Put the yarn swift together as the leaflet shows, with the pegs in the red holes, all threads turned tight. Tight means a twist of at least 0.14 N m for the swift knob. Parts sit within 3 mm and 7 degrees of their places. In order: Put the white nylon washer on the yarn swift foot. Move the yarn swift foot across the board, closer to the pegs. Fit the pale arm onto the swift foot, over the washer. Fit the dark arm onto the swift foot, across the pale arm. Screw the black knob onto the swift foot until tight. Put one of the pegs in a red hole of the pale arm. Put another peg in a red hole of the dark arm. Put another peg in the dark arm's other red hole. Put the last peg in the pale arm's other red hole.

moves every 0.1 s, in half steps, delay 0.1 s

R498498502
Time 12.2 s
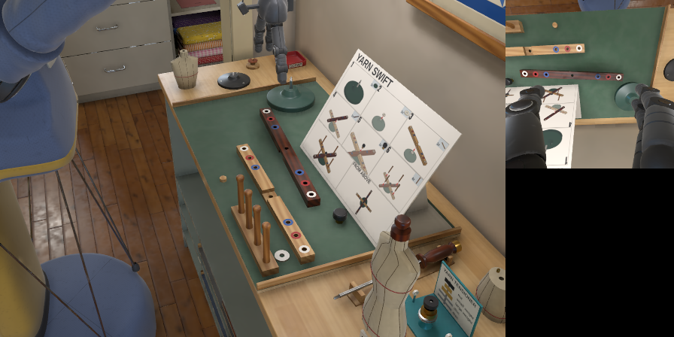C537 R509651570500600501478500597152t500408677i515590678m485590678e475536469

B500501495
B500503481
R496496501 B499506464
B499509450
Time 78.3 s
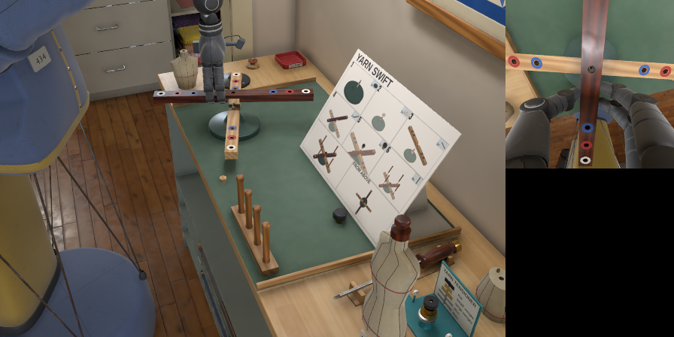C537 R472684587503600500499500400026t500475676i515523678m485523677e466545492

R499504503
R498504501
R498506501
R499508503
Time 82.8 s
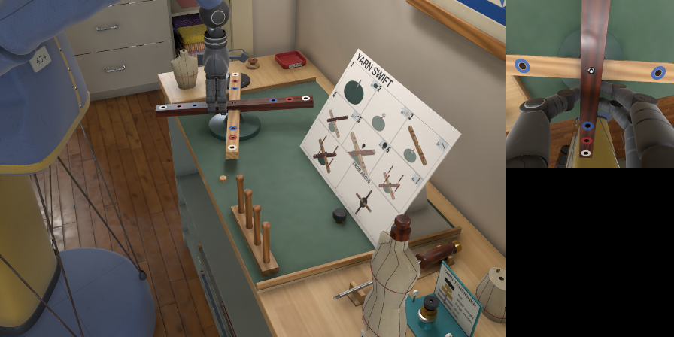C537 R472693587498600500499500400026t500475676i515524678m485524677e471552493

R499494503500500504500
R499494503
hold
hold
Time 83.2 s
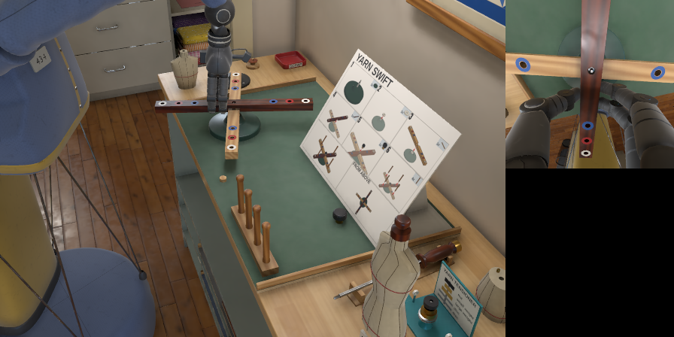C537 R472692588493600500499500400026t500475676i515524678m485524677e471553492

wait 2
R498498501
hold
R496498502
R496500502
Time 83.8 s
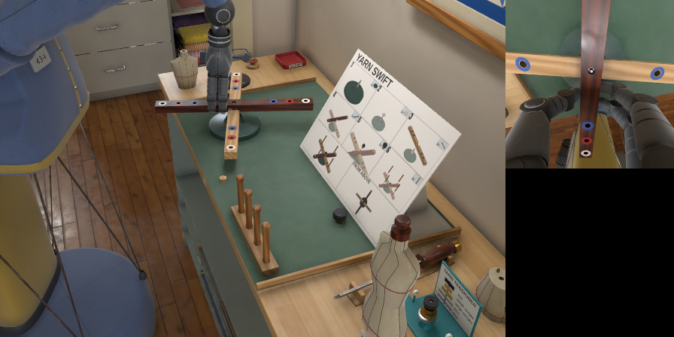C537 R472692587493600500499500400026t500475676i515524678m485524677e471553492

R498504501
R499506503
R499506503
R499504503
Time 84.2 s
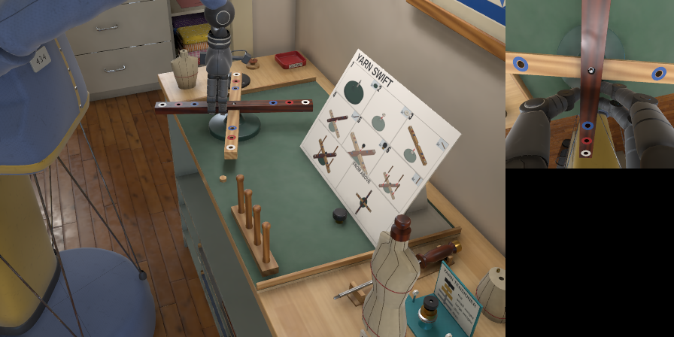C537 R472693587493600500499500400026t500475676i515524678m485524677e471554493

R498504501
R498506501
R498506501
R499504503
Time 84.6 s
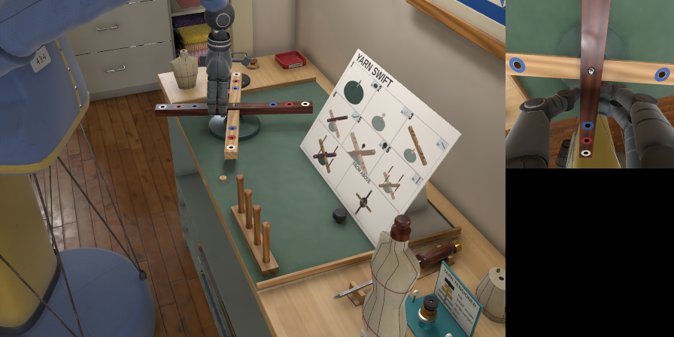C537 R472695587493600500499500400026t500475676i515524678m485524677e472555493

Ri500480494m500480493
hold
hold
Rt500513496i500490497m500490497
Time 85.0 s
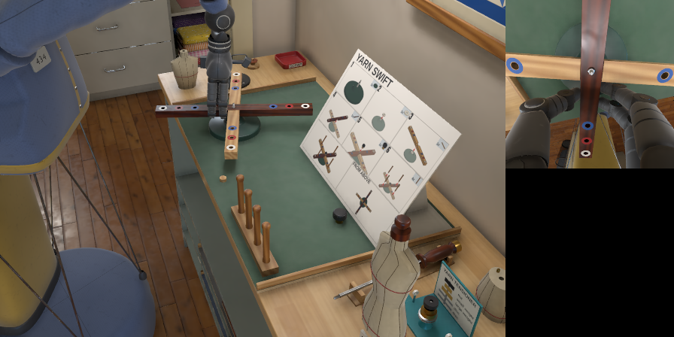C537 R472696587493600500499500400026t500475676i515524678m485524677e472556493

Rt500501500i500500499m500499500
Rt500499500i500502500m500501500
Rt500498500i500503500m500503500
Rt500497500i500503500m500503500
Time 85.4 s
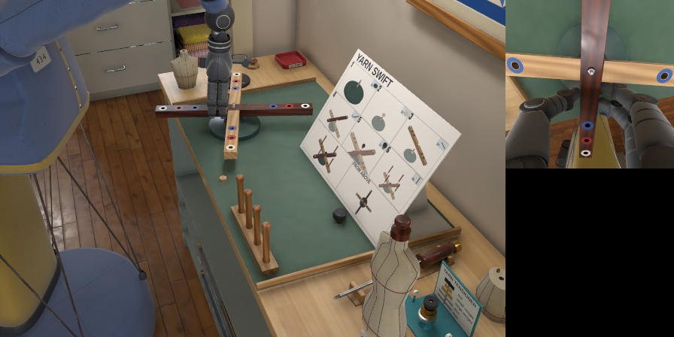C537 R472696587493600500499500400030t500473677i515526678m485525678e472555493

Rt500495500i500505500m500506500
Rt500495500
hold
Ri500502500
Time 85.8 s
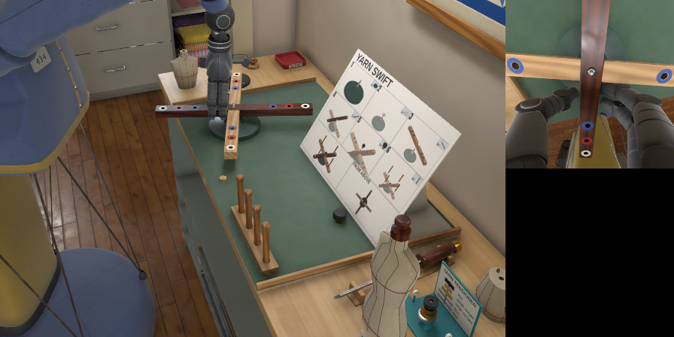C537 R472696587493600500499500400040t500468677i515530678m485531678e472555493

hold
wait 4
R496480502
R498460501
R502446495
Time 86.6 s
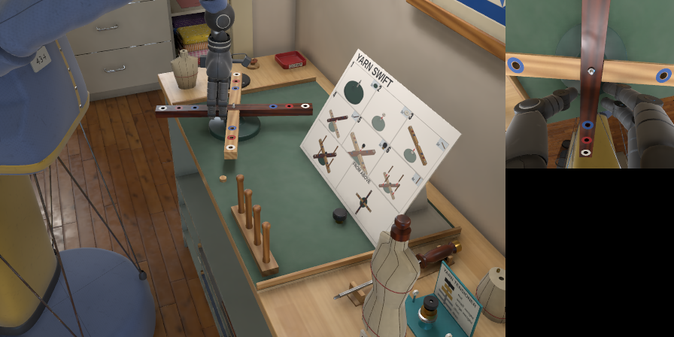C537 R472694587493600500499500400042t500467677i515532678m485532678e472555493

R508446483t500498500i500502500m500502500e477464475
R517460461499496498500
R529480438499492494500
R543494416501492493500
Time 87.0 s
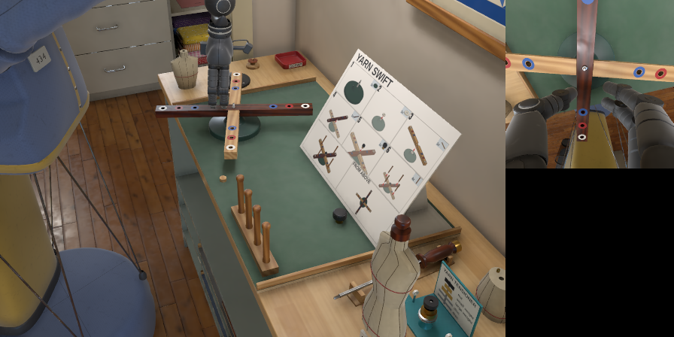C537 R473685584494600500500500400043t500466677i515532678m485532678e467547487

R554500402501492493500
R562502401500494496500e477500422
R569504406498496496500
R573506411
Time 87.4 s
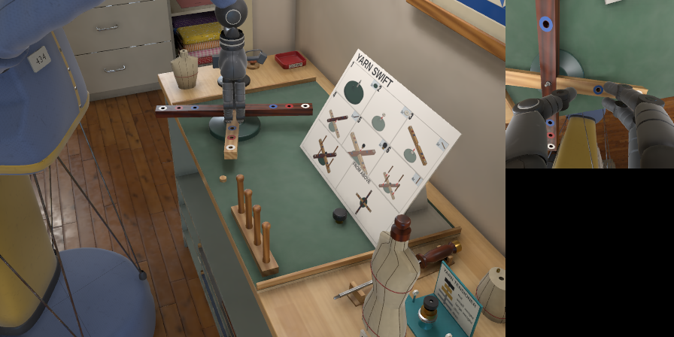C537 R486684562499600501506501400045t500465677i515533678m485533678e462546469

R575508410
R574510408
R574508408e488512455
R575508410499498498500e490514460
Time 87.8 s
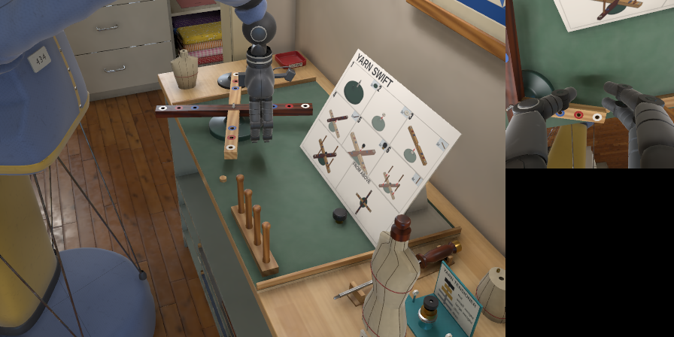C537 R503686542499600501507501400045t500465677i515533678m485534678e459549455

R574510413e500544447
R572514409497498499500e504552447
R573516406497498499500e503556450
R572514409499498498500e502556453
